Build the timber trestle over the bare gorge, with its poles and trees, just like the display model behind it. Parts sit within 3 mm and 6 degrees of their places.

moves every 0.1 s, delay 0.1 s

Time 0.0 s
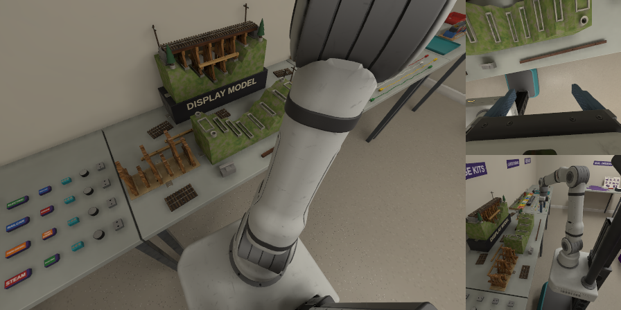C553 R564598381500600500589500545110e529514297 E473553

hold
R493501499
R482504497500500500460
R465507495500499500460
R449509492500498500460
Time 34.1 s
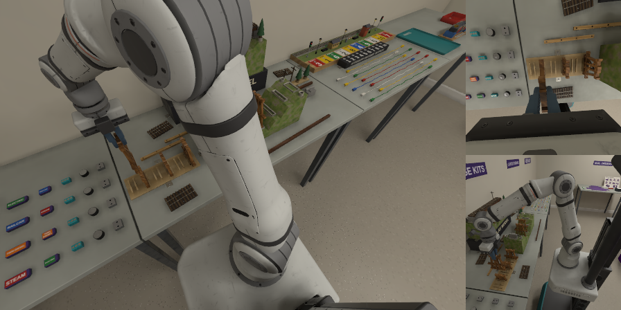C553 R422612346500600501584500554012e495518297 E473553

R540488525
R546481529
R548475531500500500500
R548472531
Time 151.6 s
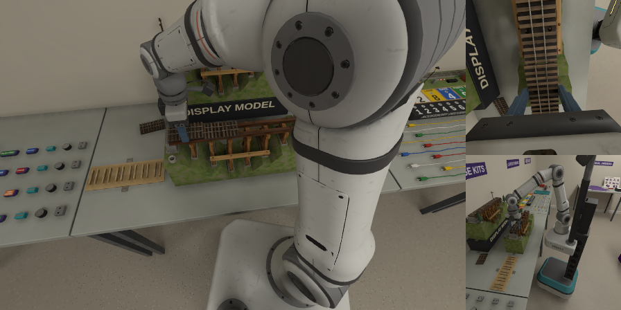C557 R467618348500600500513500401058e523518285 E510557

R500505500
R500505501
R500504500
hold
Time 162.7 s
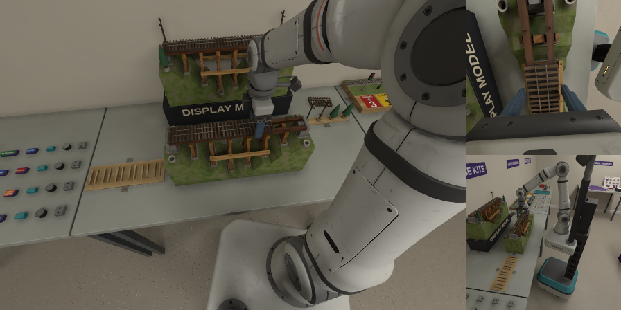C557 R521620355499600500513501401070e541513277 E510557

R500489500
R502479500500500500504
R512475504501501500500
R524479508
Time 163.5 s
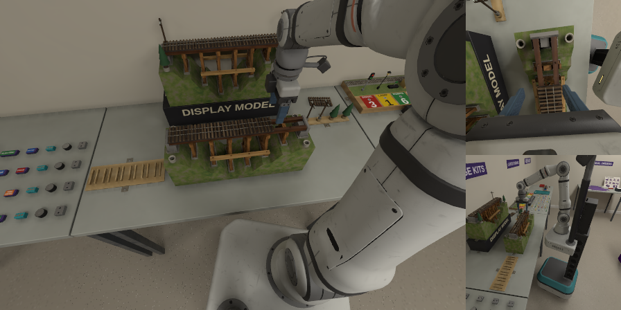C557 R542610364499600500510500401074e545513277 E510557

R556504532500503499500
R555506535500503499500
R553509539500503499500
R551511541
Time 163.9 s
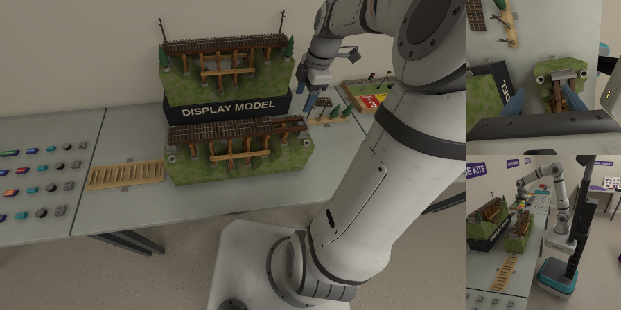C556 R562611375499600500507500400074e549516287 E510557

R547514543501502499500
R545517545501503499500
R542520548500503500500
R538520549500502500500
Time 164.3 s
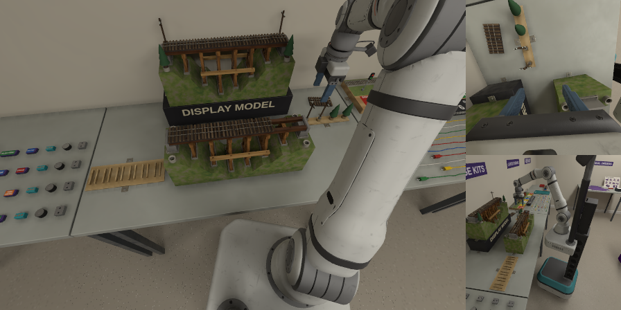C556 R581617393500600500503500400074e558524305 E510557

R533516547500502499500
R528508544501502499500
R523499540501502499500
R519495536
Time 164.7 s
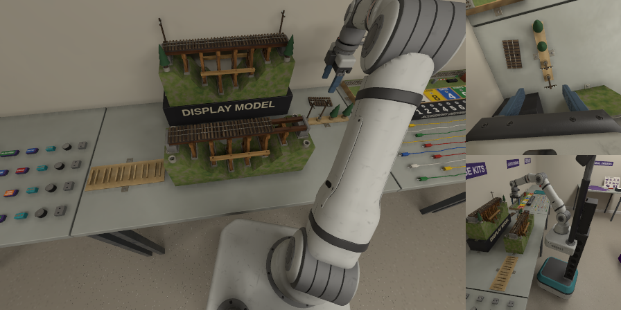C557 R595622411500600500500500400074e566538323 E510557

R516501531500501500500
R513513528500501500500
R512529527
R511541527501501500500
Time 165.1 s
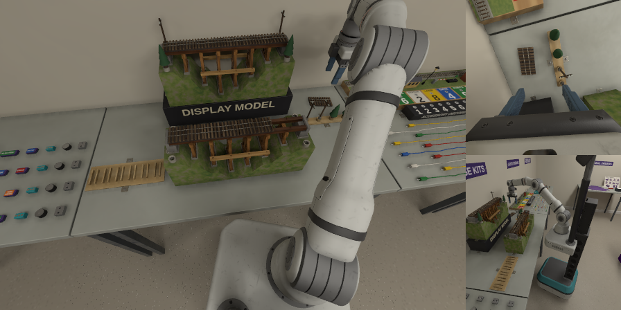C557 R601625424500600500499500400074e571551335 E510557

R511550527501502500500
R511553526
R508549521
R506541515
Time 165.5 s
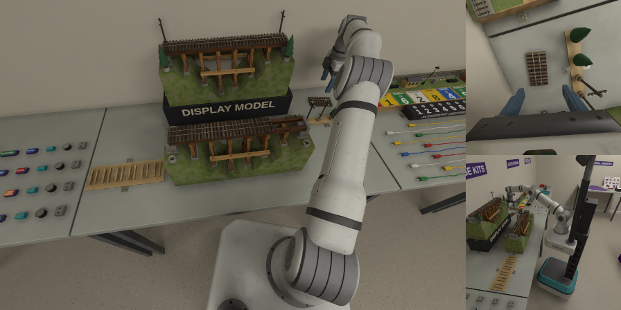C557 R606648435499600500497500400074e576576347 E510557

R503529508
R501520503
R500510501
hold
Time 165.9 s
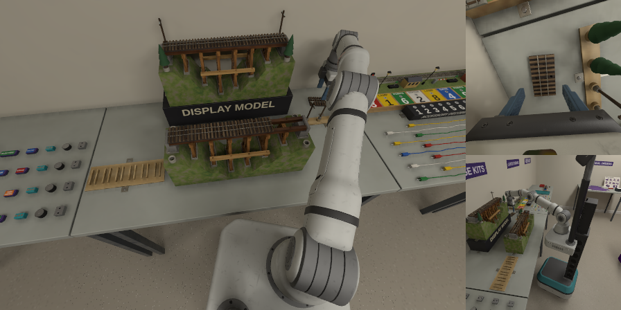C557 R606657437500600500497500400074e577583350 E510557

hold
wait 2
R504506499
R507513499500501501500
R508521499
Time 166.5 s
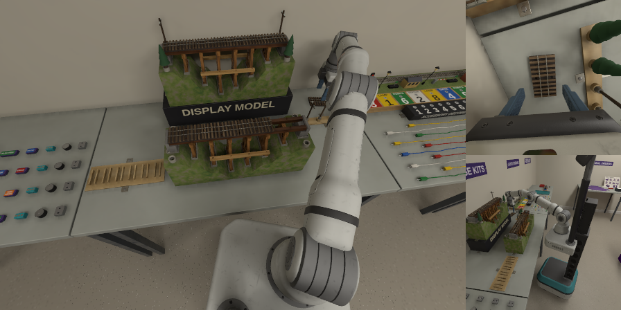C557 R607658437500600500497500400074e577584350 E510557

R507523499
R504520499
R501514500
R500507500
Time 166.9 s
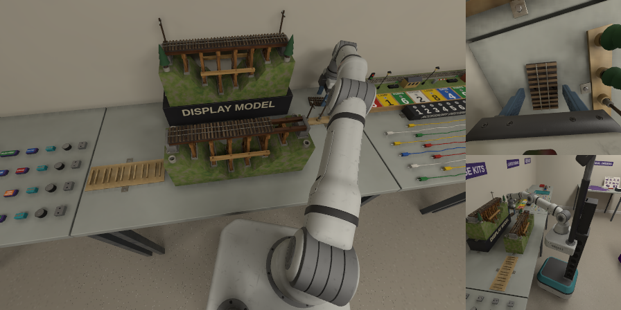C557 R610667437499600500496500400074e579590351 E510557

hold
hold
R500500500500500500476
R500500500
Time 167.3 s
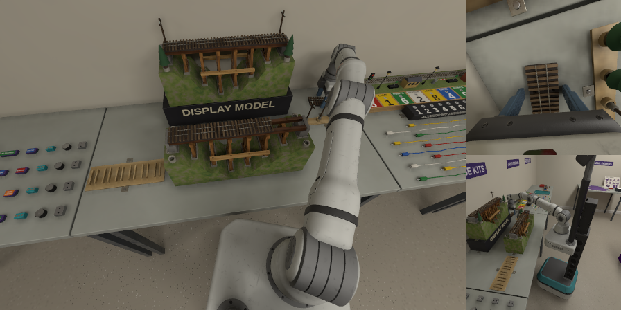C557 R610668437499600500496500400074e579590351 E510557

hold
hold
hold
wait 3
R499489499
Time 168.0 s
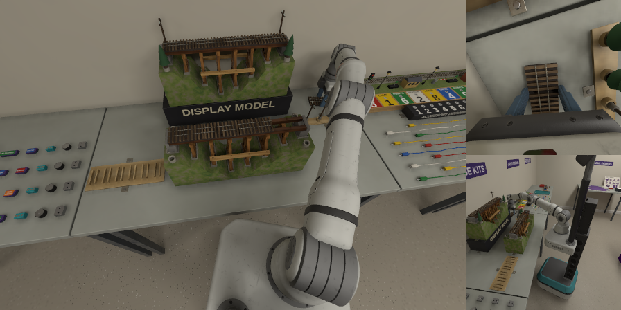C557 R610668437499600500496500400058e579590351 E510557

R498476498
R494459492500499500500
R489449485
R484442479500499500500
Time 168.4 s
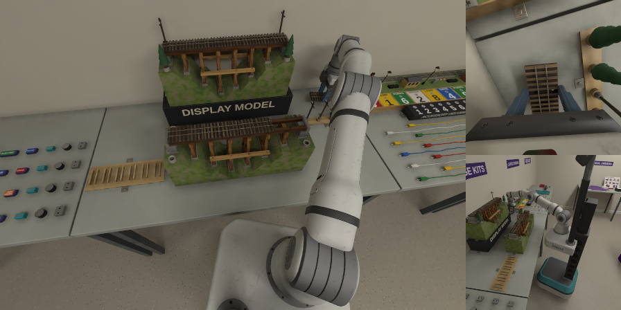C557 R608657435499600500497500400058e578583349 E510557

R481442475500499500500
R480448474499498500500
R480454474
R478465472499498500500
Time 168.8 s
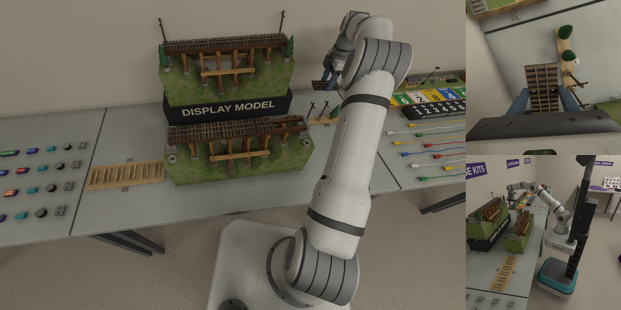C557 R600633424499600500499500400058e572554337 E510557

R475473468500498500500
R470481462500498500500
R466484456500498500500
R463484452499497500500
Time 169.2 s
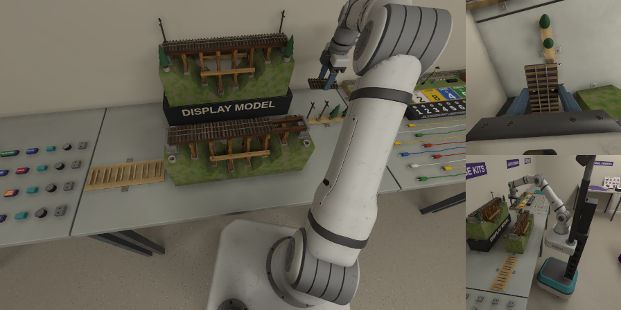C557 R590624412500600501501501400058e566541327 E510557

R461480450499497500500
R461478450499497500500
R461478450500497500500
R462480450500497500500
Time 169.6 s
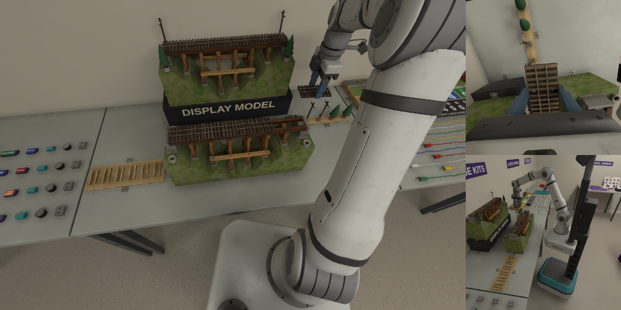C557 R574616392500600500506500400058e557525308 E510557

R461483450499497500500
R460488450499497500500
R461494452499497500500
R467501457499497501500
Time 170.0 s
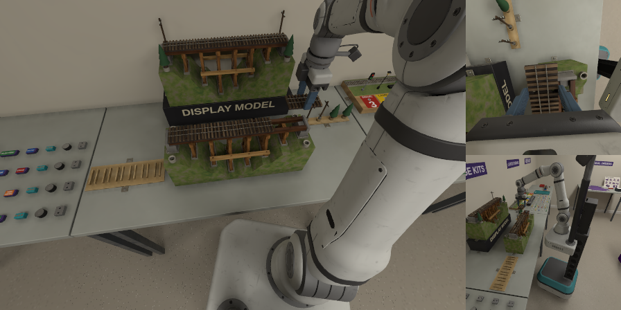C556 R556610369501600501511501401058e548514282 E510557

R474507466499498501500
R483512480
R491513490
R497509497500499500500
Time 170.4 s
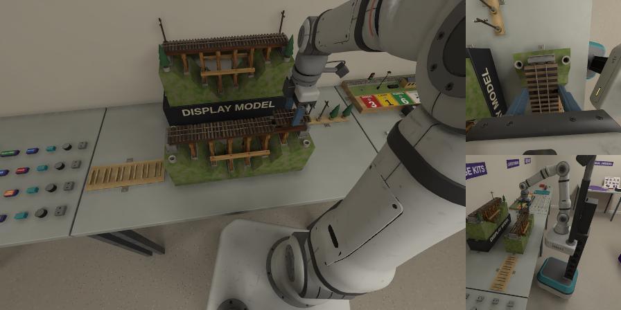C556 R548613359500600500513500401058e546513275 E510557

hold
R500500500500500500500
R500500500
hold
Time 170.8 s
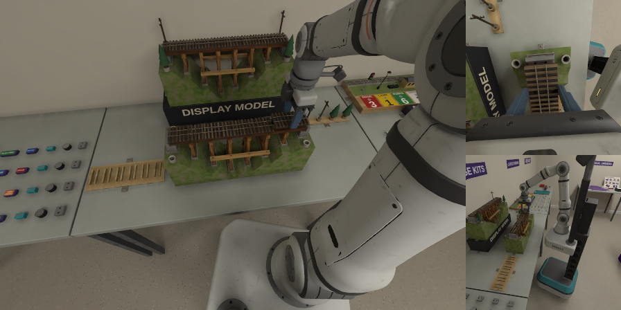C556 R548615359500600500513500401058e546513275 E510557

R500502500
R500504501
R500506501
R500506501
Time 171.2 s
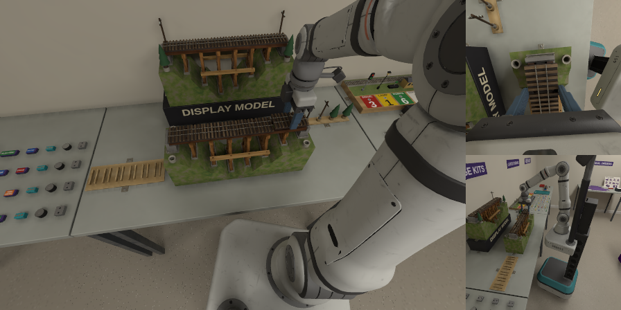C556 R548616359500600500513500401058e546513276 E510557

R500506501
R501506500
R501506500
R500505500
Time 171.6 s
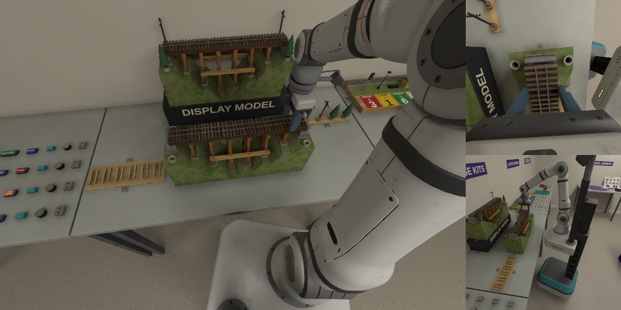C557 R548619359500600500513500401058e546513278 E510557

R500504500
hold
hold
R500502500500500500512
R500500500
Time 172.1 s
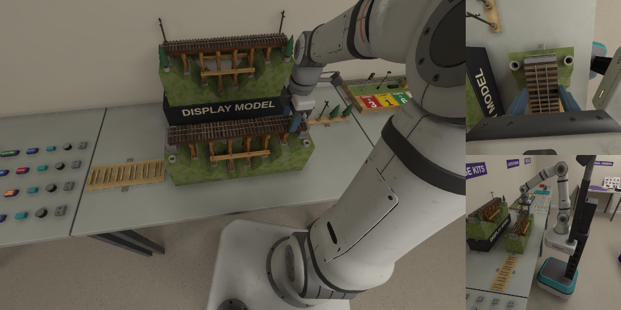C556 R548619359500600500513500401058e546513278 E510557

hold
hold
hold
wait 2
R500489500
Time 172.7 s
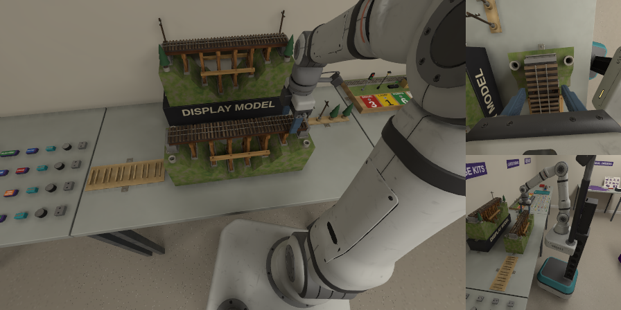C557 R548619359500600500513500401070e546513278 E510557

R501479502500498500460
R508475511500489500460
R517481521500480500460
R526490532500470500465
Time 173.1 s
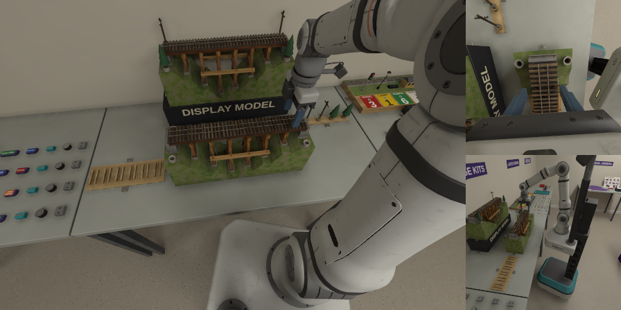C556 R549612361500600500519500402059e547513276 E510557

R531498538500463500500
R533507541500459500500
R533515542500459500500
R533523542500459500500
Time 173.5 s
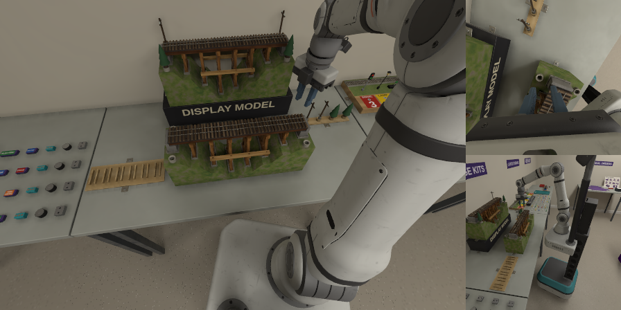C557 R563612377500600500568500427024e551518294 E510557

R533528541501459499500
R533531541501459499500
R532531540501460500500
R528530535500465500500
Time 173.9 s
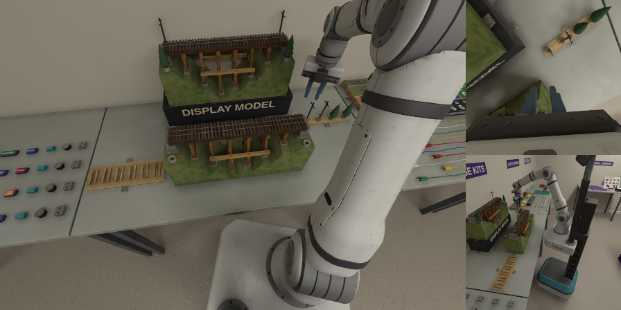C556 R576623394500600500597500476024e558528312 E510557

R523528528500472500500
R515523518501482499500
R508517510501490499500
R503509504501496500500
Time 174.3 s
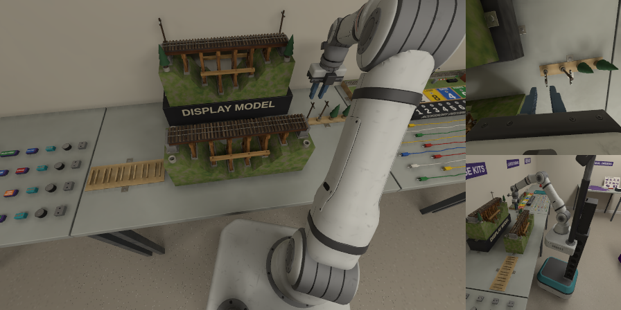C557 R585634404500600500599500511024e563536322 E510557

hold
hold
hold
hold
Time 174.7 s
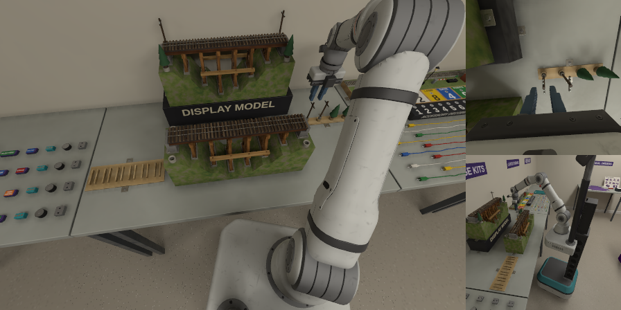C557 R585636405500600500599500513024e563536323 E510557

hold
R500509499
R501519498499499499500
R501528499
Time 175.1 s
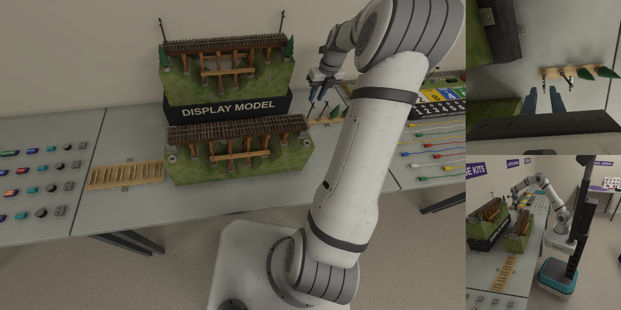C556 R585639404500600500599500513024e563537324 E510557

R500530500
R500526500
R500518500
R500508500
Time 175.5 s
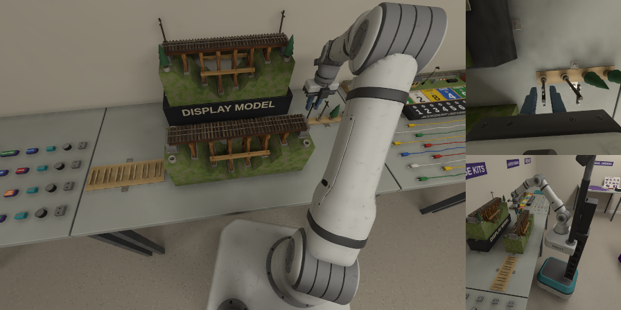C557 R585650404501600499599500514024e564541328 E510557

R500502500
hold
R500500500501500500476
hold
R500500499500500500500
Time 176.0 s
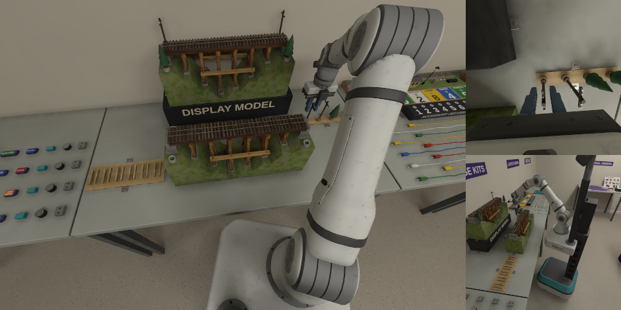C557 R585651404501600500599499514024e564541328 E510557

hold
hold
R500499500
hold
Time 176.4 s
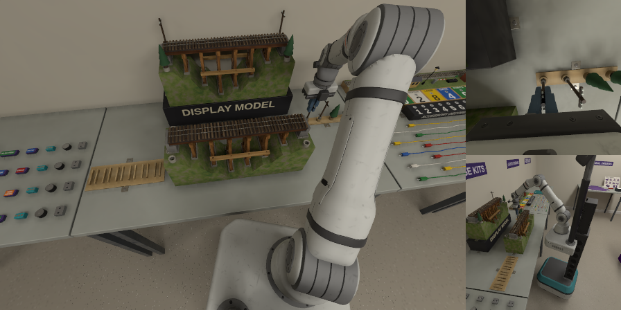C557 R585650404501600500599500514006e564541328 E510557

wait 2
R500489500
R499477499
R495460494
R489451488
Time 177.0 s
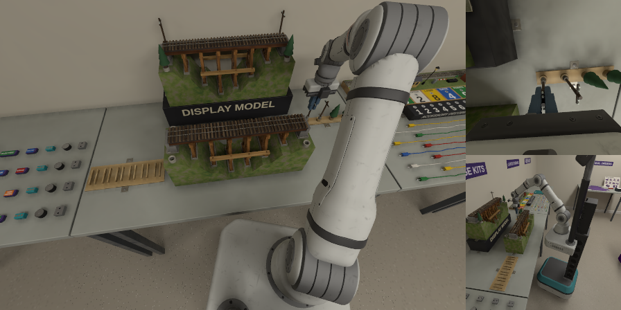C557 R585646404501600500599499514006e564540326 E510557

R483445481
R478445475
R475446472
R474447472
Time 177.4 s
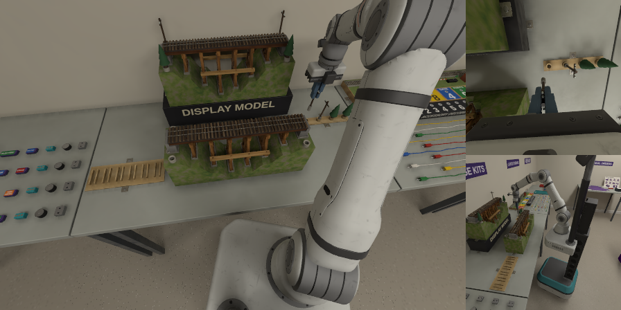C557 R578622396501600500599499514006e557526309 E510557

R474449471
R473452470
R473459470500501501500
R474469472
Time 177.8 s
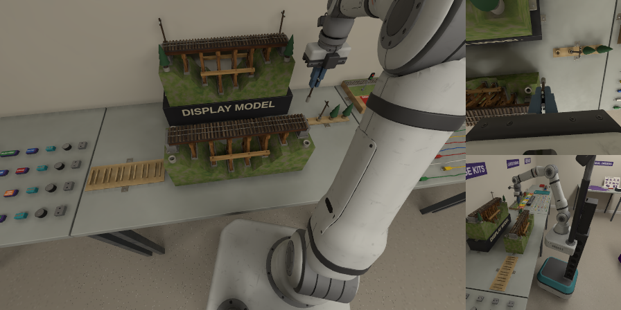C556 R567601384501600500599499514006e551517293 E510557

R478486477
R483502483
R491520490
R497530497
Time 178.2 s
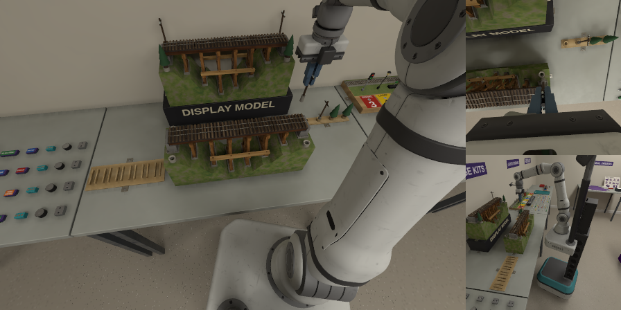C556 R558597376500600500599500513006e549515285 E510557

R500529500
R500521501
R500510500
hold
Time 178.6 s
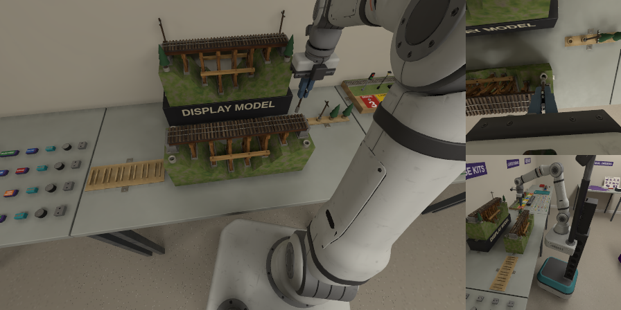C557 R558607375500600500599500513006e549516287 E510557

hold
hold
R500501500
R501503500
R501505501499500500500
